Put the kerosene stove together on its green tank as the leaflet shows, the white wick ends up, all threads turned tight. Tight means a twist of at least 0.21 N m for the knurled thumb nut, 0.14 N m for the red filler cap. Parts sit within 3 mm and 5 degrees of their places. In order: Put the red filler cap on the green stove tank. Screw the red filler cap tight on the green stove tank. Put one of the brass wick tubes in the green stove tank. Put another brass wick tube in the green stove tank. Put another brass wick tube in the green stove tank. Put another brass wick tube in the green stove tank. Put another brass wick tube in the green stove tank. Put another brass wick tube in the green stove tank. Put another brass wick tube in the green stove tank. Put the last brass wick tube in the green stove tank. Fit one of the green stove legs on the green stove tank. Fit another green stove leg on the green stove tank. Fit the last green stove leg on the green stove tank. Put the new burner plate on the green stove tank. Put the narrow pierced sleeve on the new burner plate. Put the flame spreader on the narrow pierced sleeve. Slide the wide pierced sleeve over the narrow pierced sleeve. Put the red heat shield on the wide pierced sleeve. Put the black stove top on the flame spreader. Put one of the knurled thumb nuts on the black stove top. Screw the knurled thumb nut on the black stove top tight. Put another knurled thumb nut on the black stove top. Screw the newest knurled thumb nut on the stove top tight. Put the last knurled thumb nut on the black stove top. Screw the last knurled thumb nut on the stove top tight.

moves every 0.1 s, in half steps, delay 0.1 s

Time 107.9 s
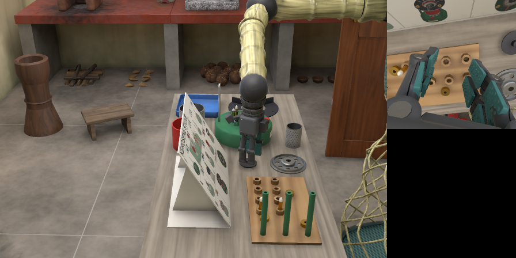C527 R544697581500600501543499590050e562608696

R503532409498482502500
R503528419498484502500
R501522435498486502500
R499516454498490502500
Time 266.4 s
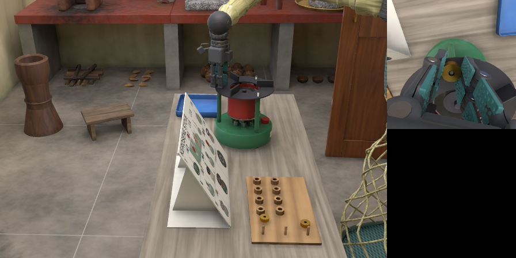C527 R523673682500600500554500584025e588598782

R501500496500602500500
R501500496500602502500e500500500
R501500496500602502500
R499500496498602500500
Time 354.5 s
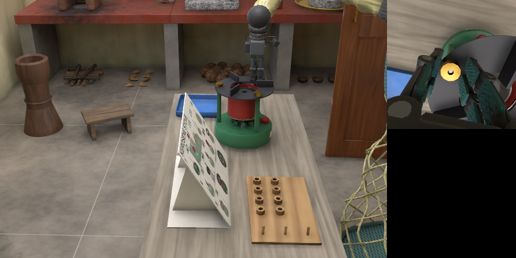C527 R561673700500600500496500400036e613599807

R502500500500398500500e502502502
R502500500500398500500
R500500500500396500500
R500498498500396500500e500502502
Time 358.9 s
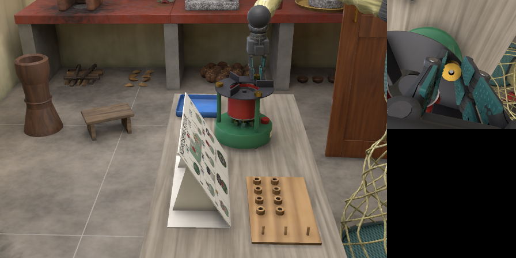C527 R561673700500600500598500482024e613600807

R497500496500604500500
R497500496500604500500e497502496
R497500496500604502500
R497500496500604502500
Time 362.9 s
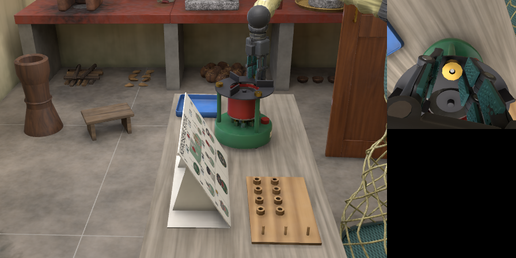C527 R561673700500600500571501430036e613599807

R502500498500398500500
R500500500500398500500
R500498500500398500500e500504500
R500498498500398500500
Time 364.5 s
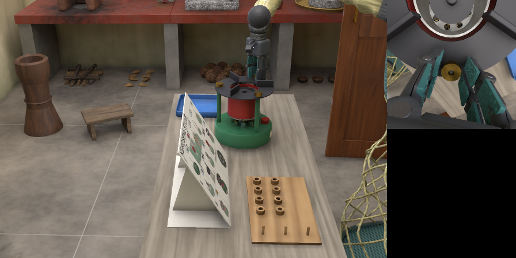C527 R561673700499600500430500572036e613599807

R500498498500480500500
hold
hold
R502500500500500500464
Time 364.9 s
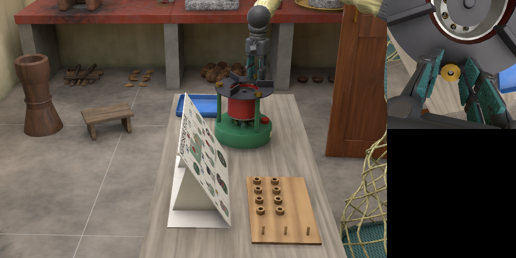C527 R560673700500600500419500559036e613599807

hold
hold
hold
R500498498500508500500
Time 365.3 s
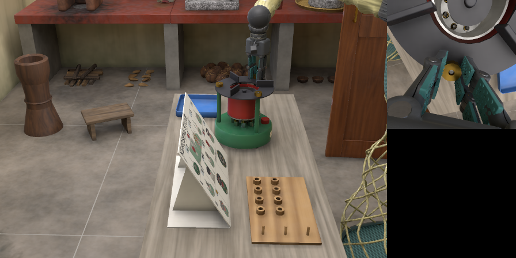C527 R561673700500600500419500558024e613600807

R500498498500544500500
R500498498500582500500
R500498498500600500500e497502496
R500498498500602500500
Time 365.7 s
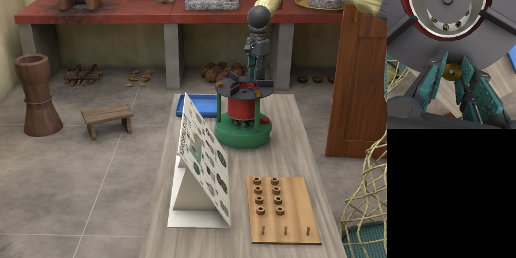C527 R561673700500600500450500587024e613599807

R500498498500602500500
R500498498500602500500e497502496
R500498498500602500500
R500498498500602500500
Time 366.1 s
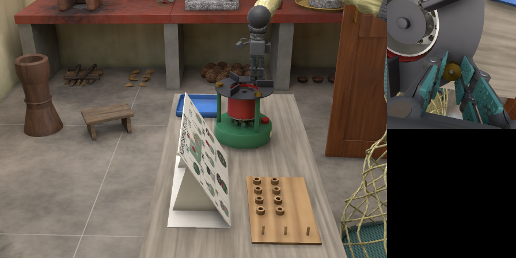C527 R561673700499600500525500597024e613599807

R499498496500602500500e498502498
R499498496500602500500
R499500496500602500500
R499498496500602500500e497500496
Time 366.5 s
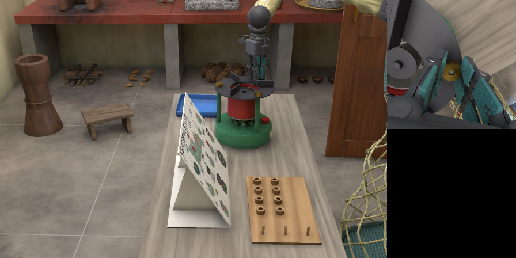C527 R561673700500600500591500542024e613599807

R499498496500602500500
R499500496500602500500
R499498496500602500500e498502498
R499498496500602500500
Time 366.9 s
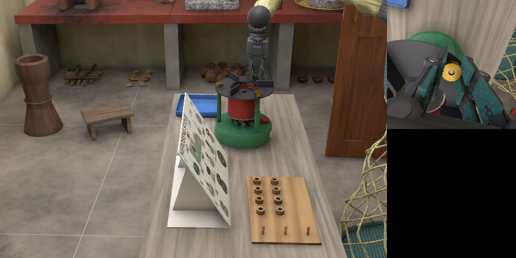C527 R561673700500600500594500466024e613599807

R499500496500602500500
R499500496500602502500e500506502
R499498496500602502500
R499498496500602500500
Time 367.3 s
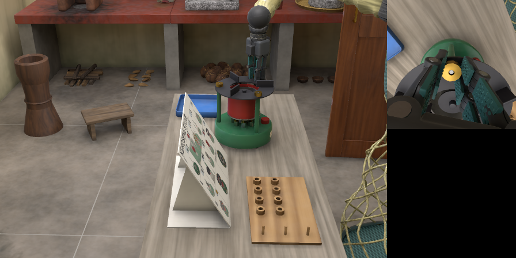C527 R561673700500600500552500414024e613600807

R499498496500602500500
R499498496500602502500
R499498496500602502500e500504500
R499500496500604500500
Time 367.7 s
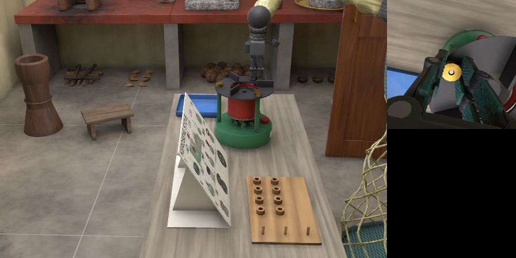C527 R561673700500600500477500403024e613599807

R499500496500602500500
R499500496500602500500
R499498496500574500500e498506498
R499498496500532500500
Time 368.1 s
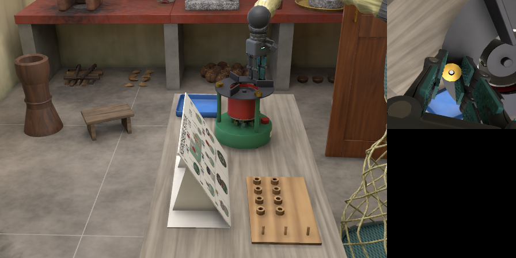C527 R561673700500600500416500445024e613599807

R500500498500508500500
hold
R499498496500500500512
hold
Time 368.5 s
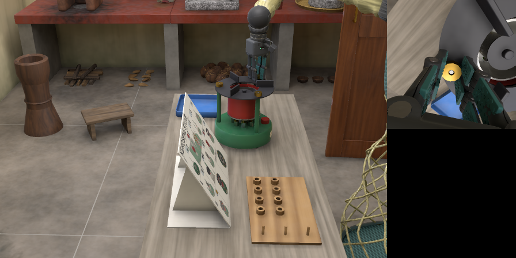C527 R561673700500600500412500452024e613600808

R500500498502498500500
R502500500
hold
R502500500500472500500
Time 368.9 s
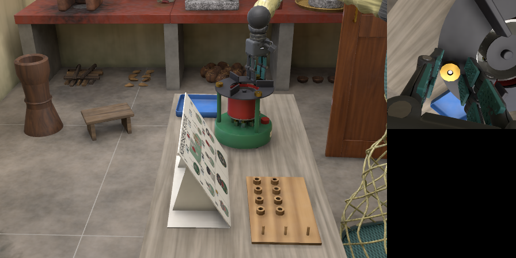C527 R561673700500600500412500452036e613600807

R500500500500432500500
R500500498500406500500
R500498498500400500500
R502498498500400500500e503506504
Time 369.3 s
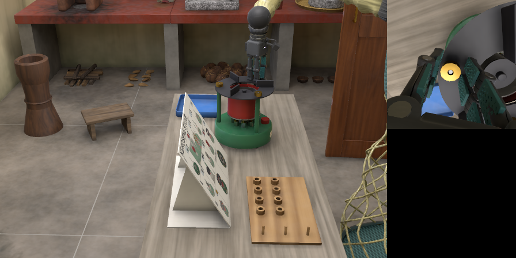C527 R561673700500600500449500414036e613599807

R502498498500398500500
R500500500500398500500
R500500500500398500500
R500498498500398500500
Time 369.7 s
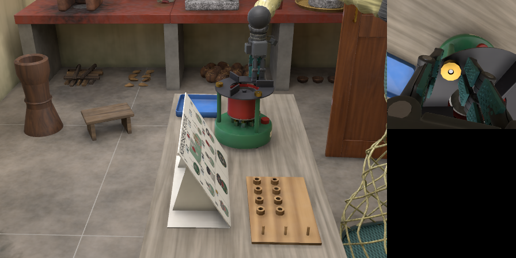C527 R561673700499600500524500403036e613600807

R502498498500400500500e500506500
R502500500500400498500
R500500500500398498500
R500498498500398500500
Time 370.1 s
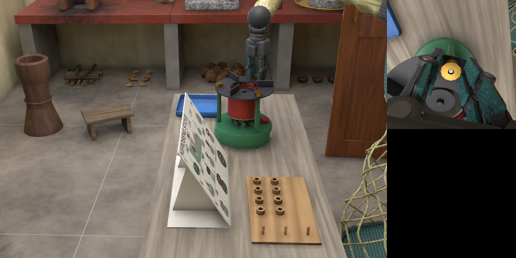C527 R561673700500600500585500448036e613600807

R500498498500400500500e500500500
R502500498500398500500
R502500500500398500500
R500500500500400500500e500502500
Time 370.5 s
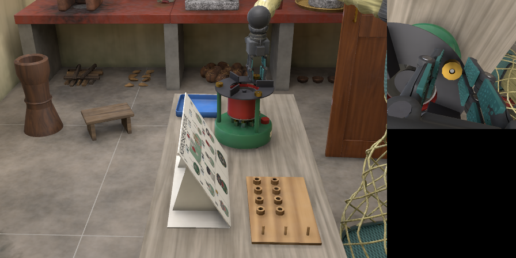C527 R561673700500600500597500522036e613599807

R500500498500400500500
R500500498500398500500
R500498500500398500500e500502500
R502500500500398500500
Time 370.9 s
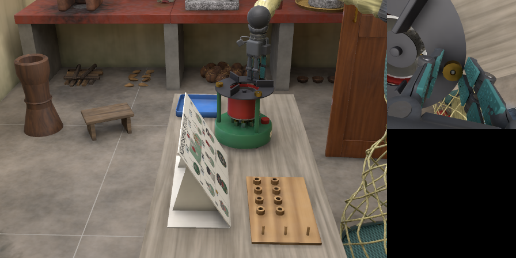C527 R561673700500600500546500589036e613599807

R502500500500398500500
R500498498500398500500
R500498498500398500500e500502500
R502500498500398500500
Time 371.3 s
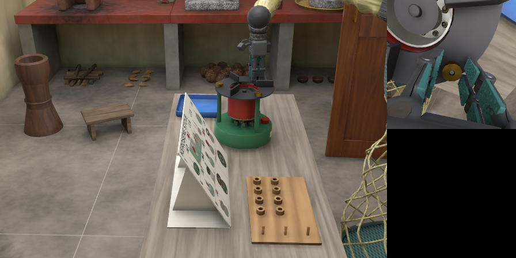C527 R561673700500600500480500598036e613599807

R502500500500400500500
R500498500500412500500e500502500
R500500498500450500500
hold
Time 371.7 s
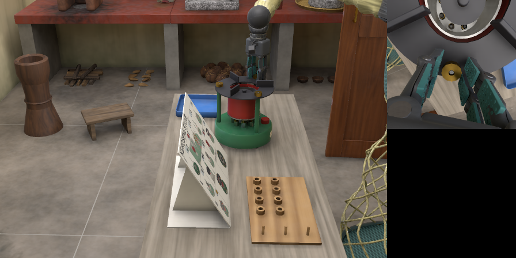C527 R561673700500600500423500563036e613599807

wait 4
R502498500
hold
hold
R500498498500500500464
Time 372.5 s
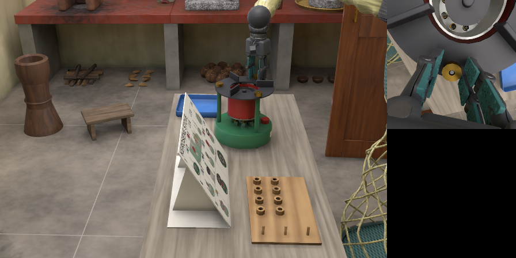C527 R561673700500600500421500562036e613600807

hold
hold
hold
hold
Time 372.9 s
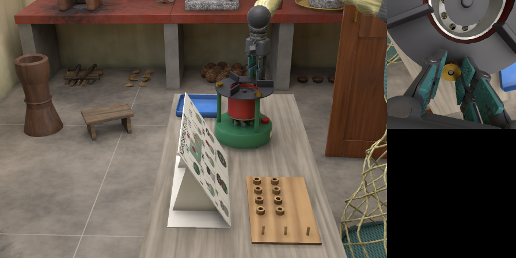C527 R561673700500600500421500562025e613600807

R502500498500530500500
R502500498500570500500
R502500498502594500500e498504500
R502500498502600500500
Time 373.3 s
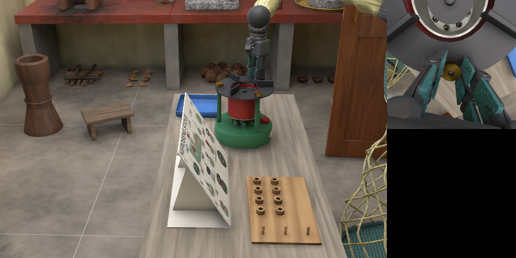C527 R561673700500600500455500589025e613600807

R502500498500602500500
R499500496500602502500
R499498496500602500500
R499498496500602500500e500506502
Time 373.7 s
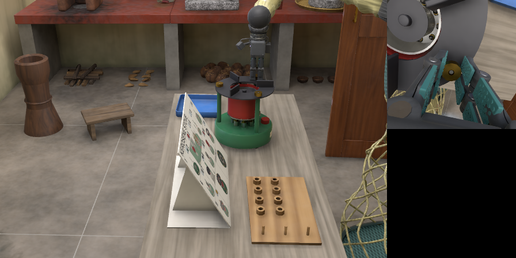C527 R561673700500600500520500598024e613599807

R499498496500600500500
R499500496500600500500
R499498496500600500500
R499498496500600500500
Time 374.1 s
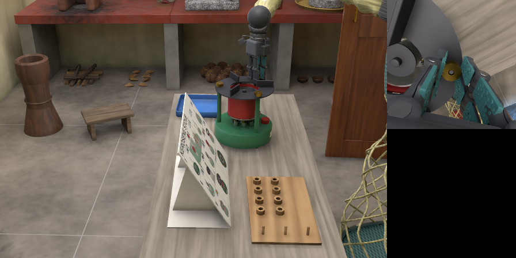C527 R561673700500600500583500556024e613600807

R499498496500600500500e497502496
R499500496500600500500
R497500496500602500500
R497498496500602500500e498504498
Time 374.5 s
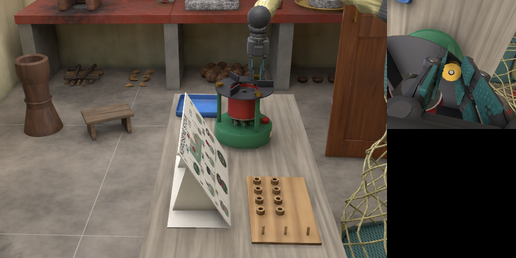C527 R561673700500600500597500474024e613599807

R497498496500600502500
R497500496500600502500
R497498496500600502500
R497498496500600502500e500502500
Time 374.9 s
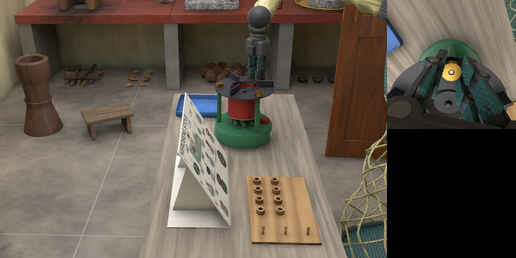C527 R561673700500600501560500420024e613599807

R497498496500600502500
R497500496500600502500
R497498496500600502500
R497498496500602502500e500504500
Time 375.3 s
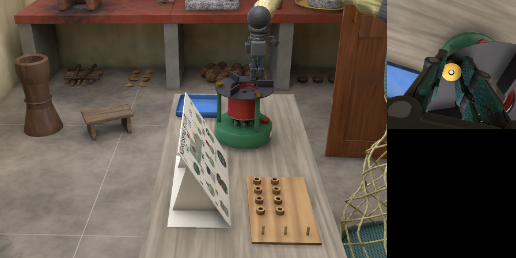C527 R561673700500600500488500401024e613599807

R497498496500602502500
R497500496500588502500
R497498496500562502500
R497498496500544502500
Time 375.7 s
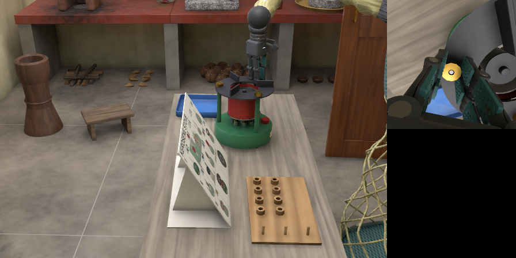C527 R561673700500600500428500431024e613599807

R497498496500538502500
R497498496500530500500
R497498496500516500500
hold
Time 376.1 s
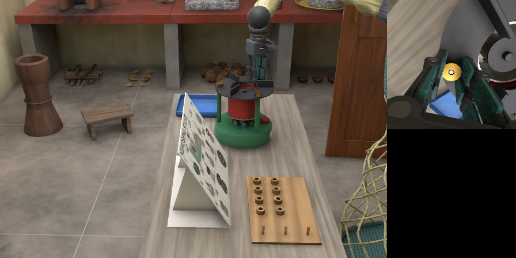C527 R561673700500600501413501450024e613599807

hold
R497498496498516502500e503508504
R497498496498526502500
R497498496500520500500
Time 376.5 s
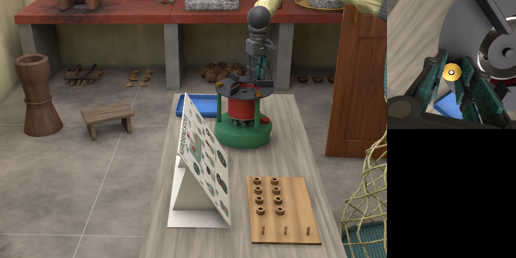C527 R561673700500600500410500457024e613599807

hold
hold
R497498496500514502500
R497498496500524502500
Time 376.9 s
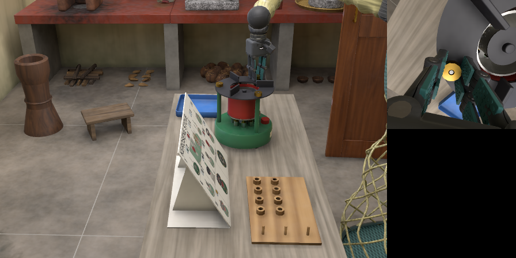C527 R561673700500600500407500464023e613600807

R497498496500528500500
R497498496500528500500
R497498496500518500500
hold
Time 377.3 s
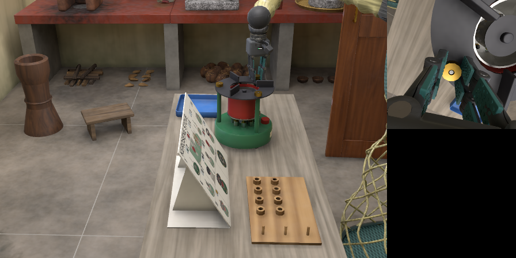C527 R561673700500600500402500481023e613599807

hold
R500500498500500500500
hold
hold
hold
R500500498
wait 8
R500500498500500500514
hold
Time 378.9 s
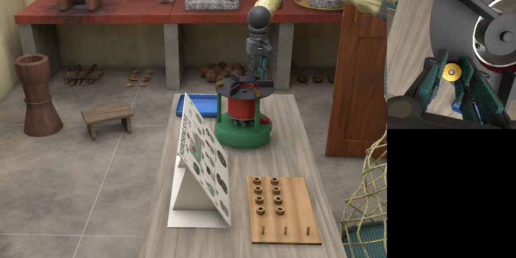C527 R561673700500600500402500482028e613599807

hold
hold
R500490500
R500474498500502500500
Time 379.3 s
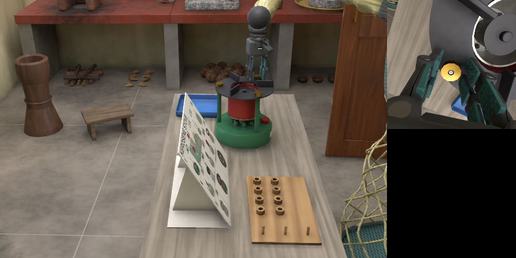C527 R561673700500600500402500482038e613599807

R499448496
R499418496
R500400498
R500400498e504474499
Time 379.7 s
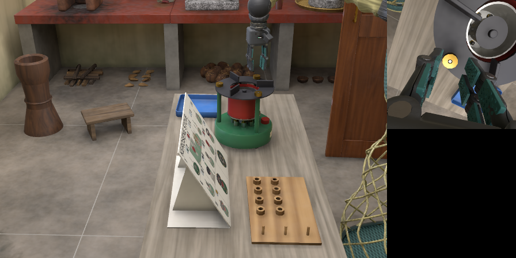C527 R561660700500600500401500483038e614596807

R500414498
R500438498
R500458498
R502476498
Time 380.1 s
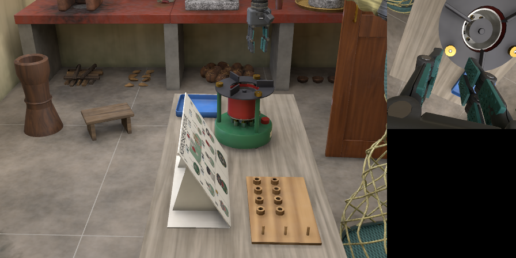C527 R560643700500600500401500483038e615590807

R502488500
R500496500
hold
hold
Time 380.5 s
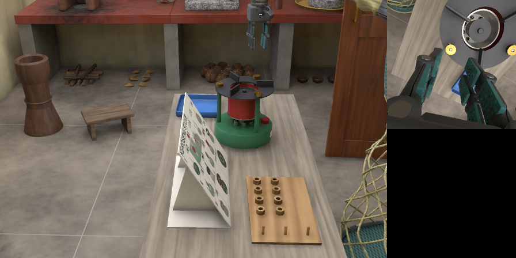C527 R561641700500600500401500483038e615589807

hold
hold
hold
hold
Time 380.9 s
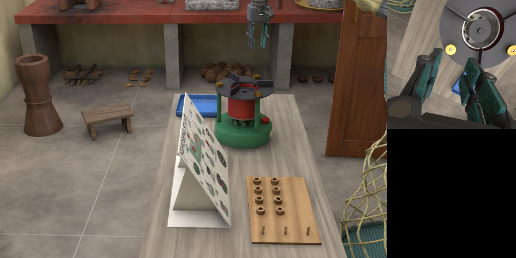C527 R561641700500600500401500483038e615589807

hold
hold
hold
